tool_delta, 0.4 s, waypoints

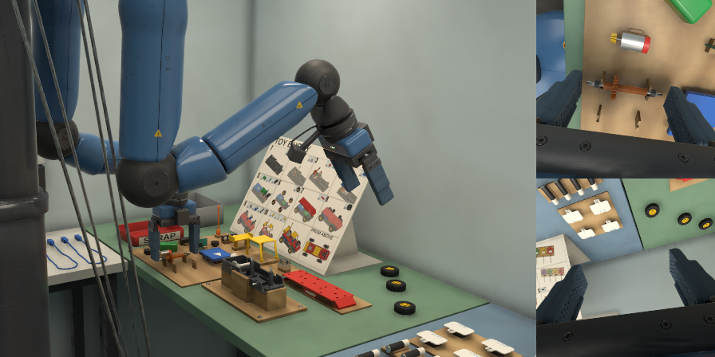R 185 300 1232, 45 86 22, -45 0 89, 94. L -212 562 1624, 0 100 0, 82 0 57, 94. Base. Camera 595, 1 23 97, 100 -2 0

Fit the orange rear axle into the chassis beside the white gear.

R500500500 L500499506 B500500500
